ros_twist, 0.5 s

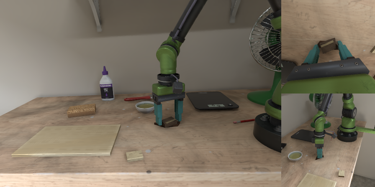R 318 -102 26, 1 0 -100, 93 37 0, 62. Camera 366 444 284, 7 -95 -29, -100 -6 -6

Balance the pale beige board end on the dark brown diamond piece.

twist: {linear: {x: 0.060, y: 0.101, z: 0.064}, angular: {x: 0.00, y: 0.01, z: -0.08}}
gripper: {position: 0.062}
